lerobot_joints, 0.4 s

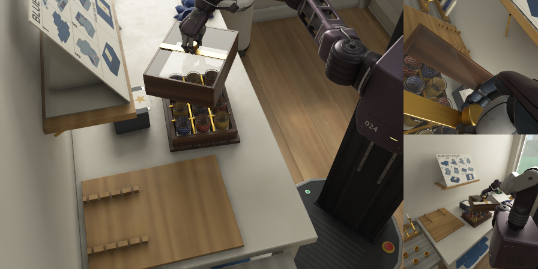R joints 92 130 -79 94 114 -68 -41, 193 -583 207, 7 -3 -100, 100 4 7, 14, tips 13 25 104, 19 52 105, 5 53 105, -9 36 47, -18 35 43. Torso joints 595. Base. Camera 940 117 1102, -46 -41 -79, -67 74 0
{"j1.pos": 91.8, "j2.pos": 129.8, "j3.pos": -79.4, "j4.pos": 94.2, "j5.pos": 113.6, "j6.pos": -68.3, "j7.pos": -40.6, "grip.pos": 18, "thumb_x.pos": 12.6, "thumb_y.pos": 25.5, "thumb_z.pos": 103.7, "index_x.pos": 19.2, "index_y.pos": 51.9, "index_z.pos": 104.7, "middle_x.pos": 5.1, "middle_y.pos": 52.7, "middle_z.pos": 104.9, "ring_x.pos": -8.8, "ring_y.pos": 35.9, "ring_z.pos": 47.1, "little_x.pos": -18.4, "little_y.pos": 34.8, "little_z.pos": 42.6, "t1.pos": 595.3, "forward.pos": 0.0, "left.pos": 0.0, "turn_left.pos": 0.0}

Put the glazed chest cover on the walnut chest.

{"j1.pos": 94.3, "j2.pos": 127.8, "j3.pos": -80.1, "j4.pos": 98.0, "j5.pos": 118.2, "j6.pos": -72.6, "j7.pos": -48.8, "grip.pos": 0, "thumb_x.pos": 13.8, "thumb_y.pos": 37.2, "thumb_z.pos": 99.8, "index_x.pos": 18.6, "index_y.pos": 45.0, "index_z.pos": 102.3, "middle_x.pos": 4.6, "middle_y.pos": 49.4, "middle_z.pos": 102.9, "ring_x.pos": -8.8, "ring_y.pos": 36.4, "ring_z.pos": 47.0, "little_x.pos": -17.8, "little_y.pos": 34.0, "little_z.pos": 43.3, "t1.pos": 595.4, "forward.pos": 0.0, "left.pos": 0.0, "turn_left.pos": 0.0}
